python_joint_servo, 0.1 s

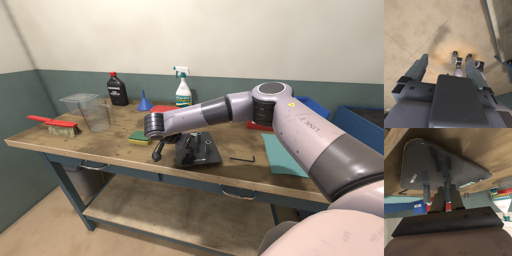R joints 101 28 -111 89 -117 104 -53, 540 -296 954, 27 -69 -68, 93 36 1, 17. L joints 117 53 -102 80 -76 102 -153, 484 369 1061, 0 0 -100, 0 -100 0, 94. Torso joints 340. Camera 135 -48 1290, 74 -46 -49, -53 -85 0
right.servo_j([1.771, 0.496, -1.940, 1.549, -2.045, 1.813, -0.929])
right.gripper.move(0.017)
left.servo_j([2.038, 0.929, -1.779, 1.397, -1.325, 1.785, -2.676])
left.gripper.move(0.094)
torso.move(0.340)

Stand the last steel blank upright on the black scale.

right.servo_j([1.762, 0.495, -1.943, 1.547, -2.050, 1.807, -0.922])
right.gripper.move(0.000)
